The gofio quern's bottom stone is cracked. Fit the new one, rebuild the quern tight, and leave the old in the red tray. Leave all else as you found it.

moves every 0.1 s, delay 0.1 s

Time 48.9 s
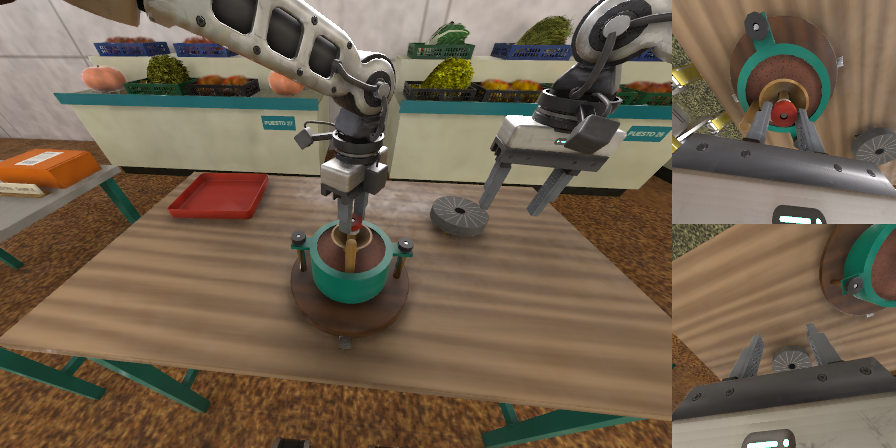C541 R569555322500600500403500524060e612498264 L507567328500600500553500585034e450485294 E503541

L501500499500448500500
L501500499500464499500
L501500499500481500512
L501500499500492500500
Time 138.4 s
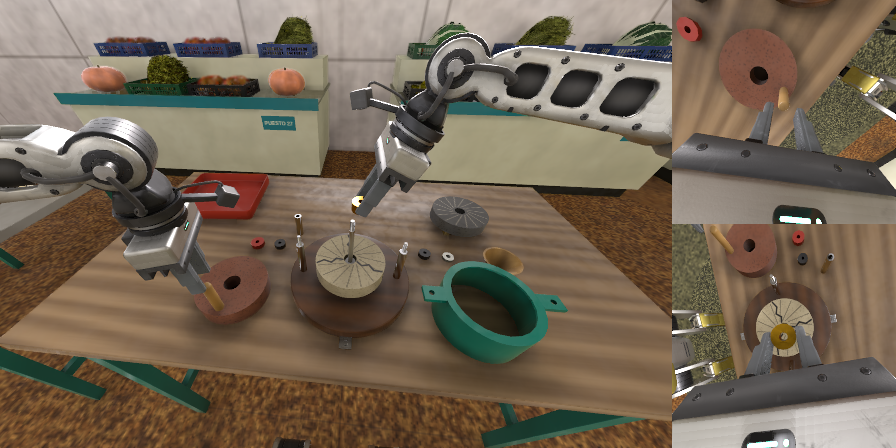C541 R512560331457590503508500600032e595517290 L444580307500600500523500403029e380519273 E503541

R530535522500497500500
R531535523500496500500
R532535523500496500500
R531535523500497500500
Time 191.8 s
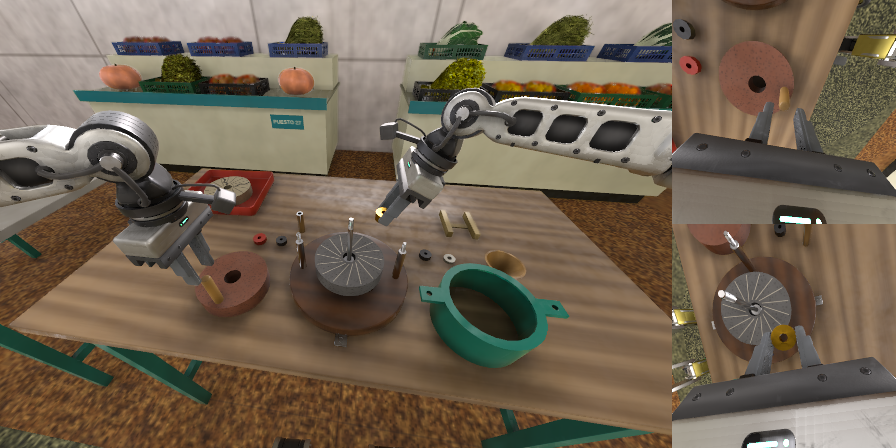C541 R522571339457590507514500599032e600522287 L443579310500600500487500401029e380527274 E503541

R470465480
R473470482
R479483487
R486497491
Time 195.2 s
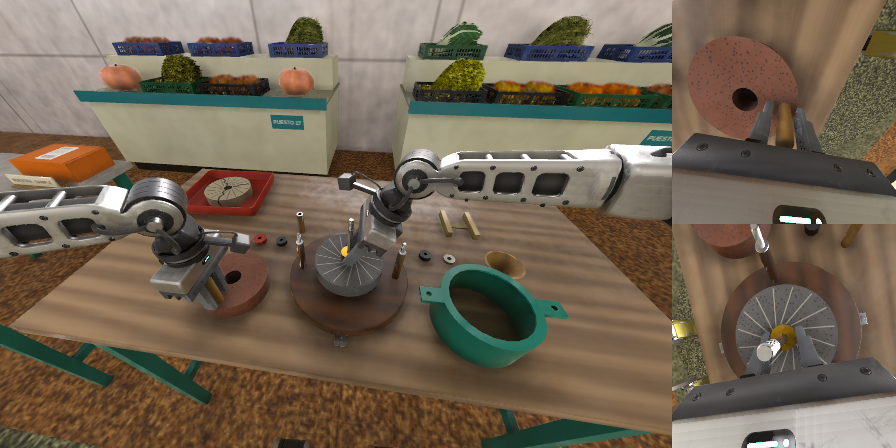C541 R506590329457590506514500599032e593528293 L442599310500600500486500401029e380532275 E503541

hold
hold
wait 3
R500500500500500500513
hold
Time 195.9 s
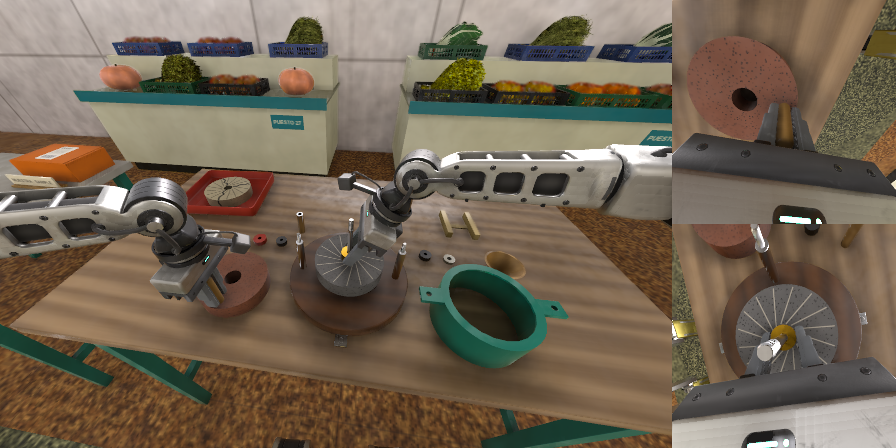C541 R506590329457590506514500599032e593528293 L442599310500600500486500401017e380532275 E503541

hold
hold
R500496500 L500495500
R500488500 L500487500
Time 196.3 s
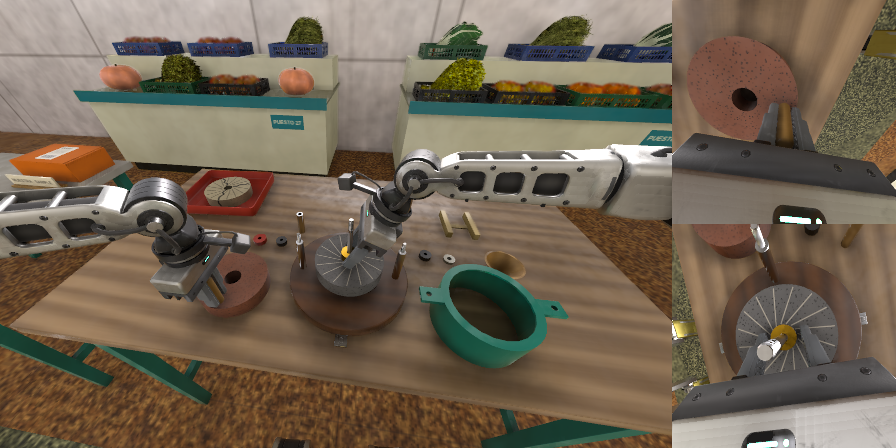C541 R507590329457590506514500599045e594528293 L442599310500600500486500401017e380532275 E503541

R502480500 L502474500
R505476499 L505459503
R512479497 L508446503
R523488496 L511445503
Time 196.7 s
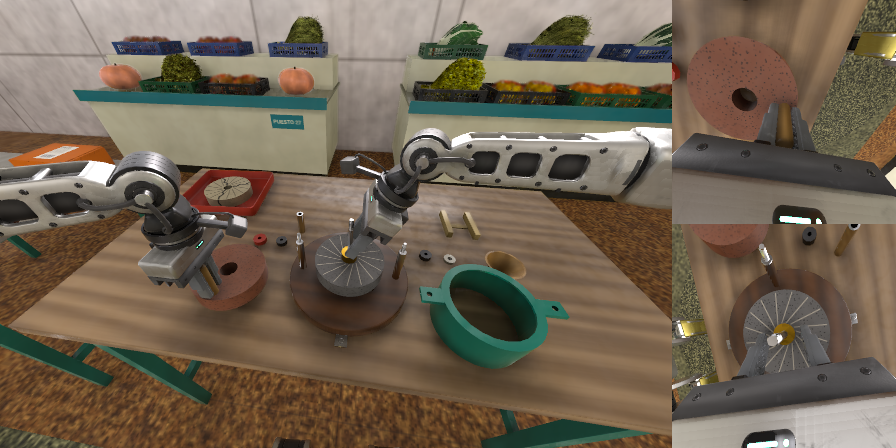C541 R508581329457590506514500599045e595525292 L443588310500600497486497401017e381530275 E503541

R536496495 L516450503
R546498493e533500473 L521455503
R551499492 L526458504
R552500492 L531462504e521479521
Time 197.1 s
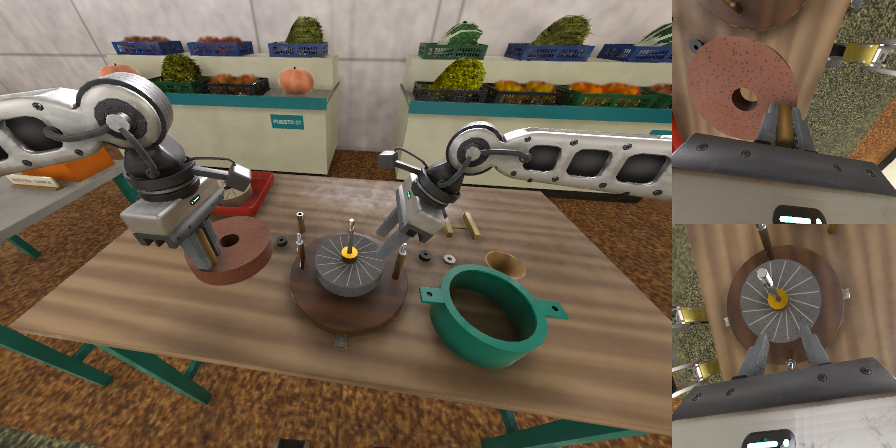C541 R524579326456590507514500599045e606524283 L451569310500600497486497401017e385523280 E503541

R552501492 L535466504e526477522
R553500493 L540469504e529479523
R550499493 L544473504e535480524
R546499493 L548476505e540481524
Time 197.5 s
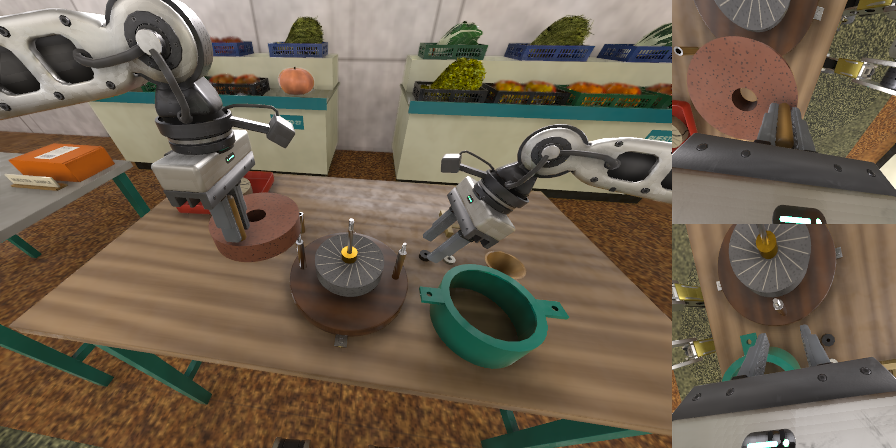C541 R547579323456590506514500599045e618526268 L467556312500600497486497401017e397514291 E503541

R537499494 L550477505e544481521
R526500496 L551478505e546481517
R515500498 L550479505e546482513
L548479505e545484510
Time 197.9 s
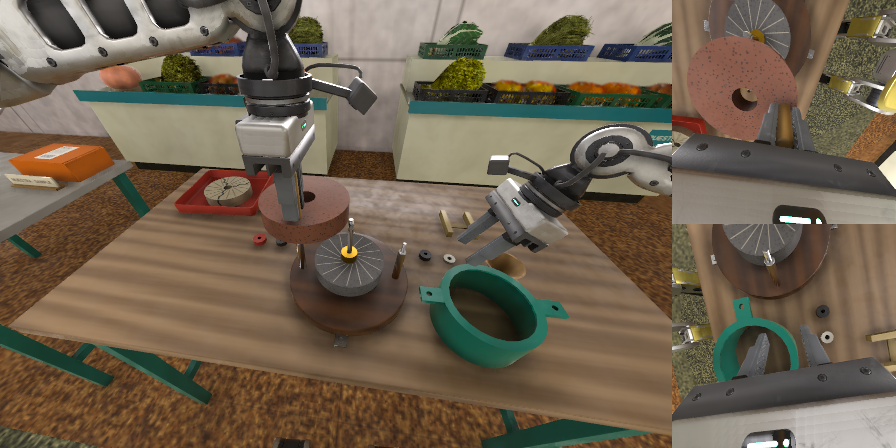C541 R561579321456590506514500599045e624528257 L488548314500600497486497401017e416507301 E503541

L540486504e537489506
L529496503e526494503
L516505502e514500502
L506509502e504503502
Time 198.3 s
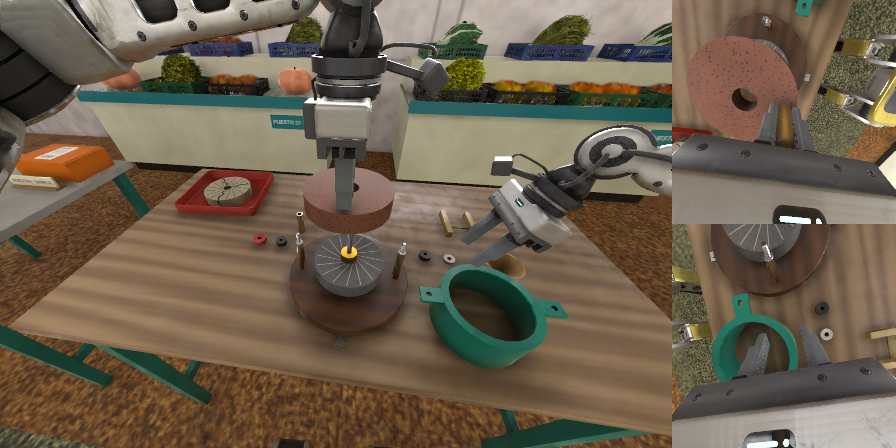C541 R562579321456590506514500599045e624528256 L504546315500600498486498401017e433503304 E503541

L501507501e499502501
L500502500e498500500
Le499498499
L500495501504500500500
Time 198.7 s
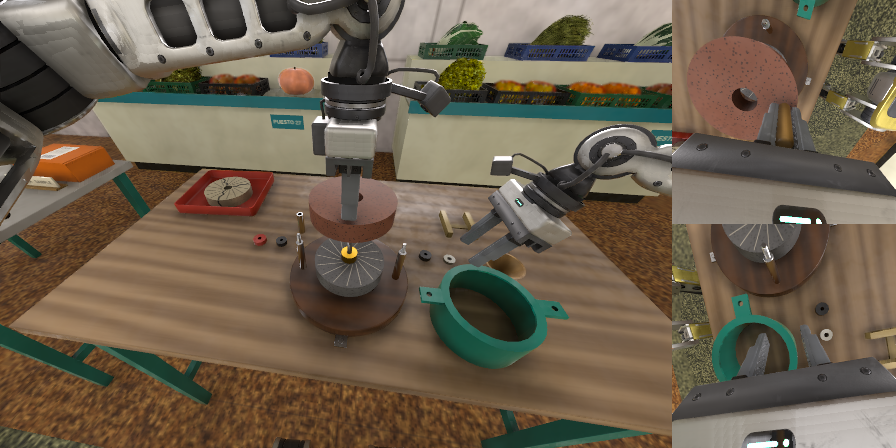C541 R562579321457590506514500599045e624528256 L505550315500600497486497401017e434505305 E503541

hold
L500495500504500499500
hold
hold
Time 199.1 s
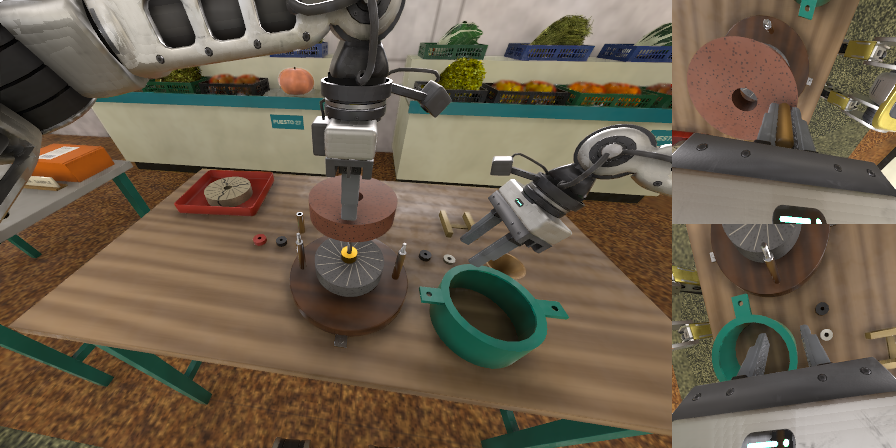C541 R562579321457590506514500599045e624528256 L505550315500600499486499401017e434505305 E503541

L500495500503500500500
L499499500
L499508500
L499519501
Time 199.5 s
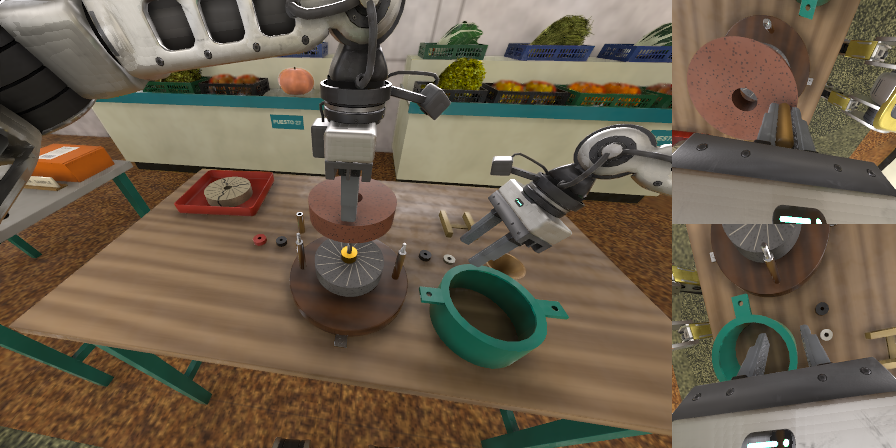C541 R562579321457590506514500599045e624528256 L505551315500600499486499401017e434505305 E503541

L500530501e497513504
L500535500e497514504
L500534499e499515504
L500527500e500512503
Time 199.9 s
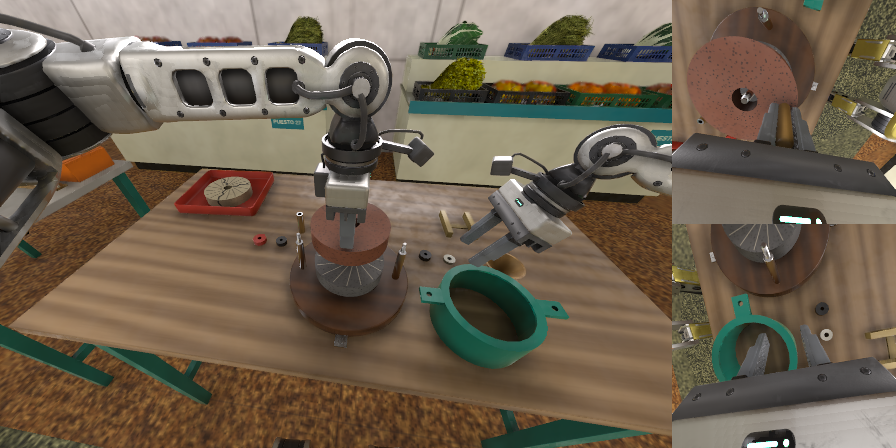C541 R562579321457590506514500599045e624528256 L505567315500600499486499401017e433512307 E503541

L500518500e501508502
L501510500e500504501
L501508500e500501500
L500508500e499501500
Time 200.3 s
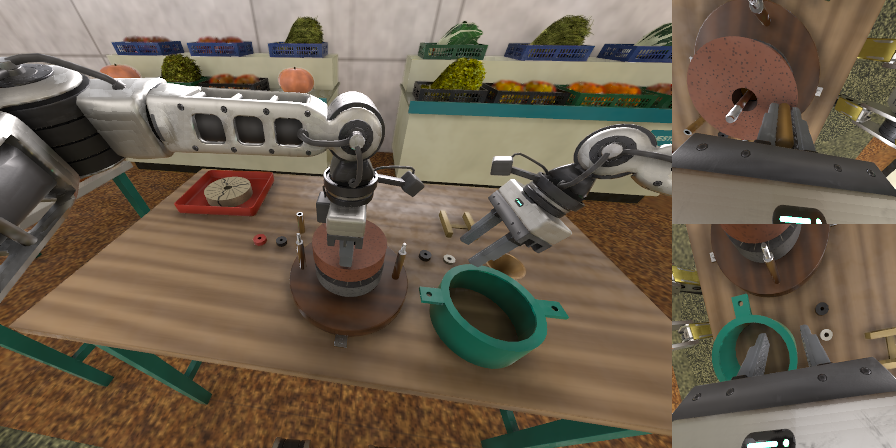C541 R562579321457590506514500599045e624528256 L505576315500600499486499401017e433517309 E503541

L500507500e501504501
R500499499 L500504500e499500500
Le500499500
Le500499500
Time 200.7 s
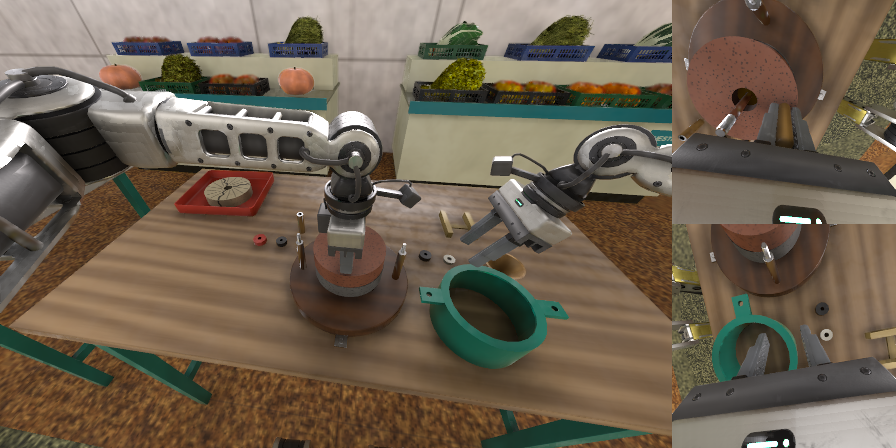C541 R562579321457590506514500599045e624528256 L505581315500600500486500401017e433520309 E503541

Le500496499
hold
hold
hold
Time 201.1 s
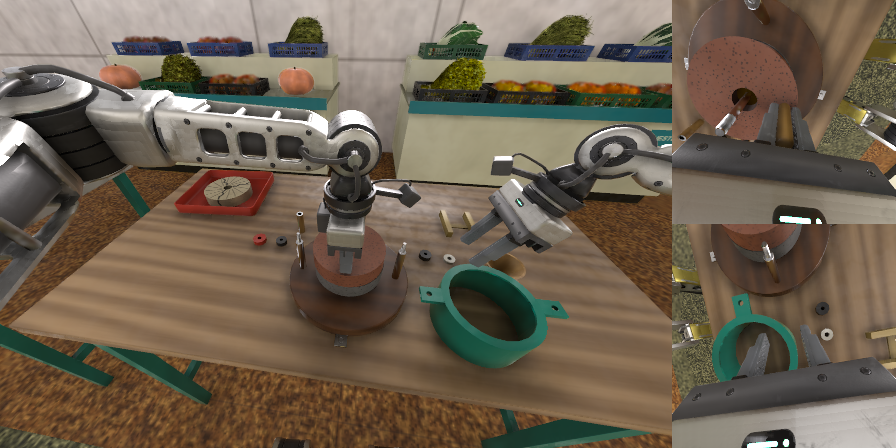C541 R562579321457590506514500599045e624528256 L505580315500600500486500401017e433519309 E503541

L500501500500500500512
hold
hold
hold
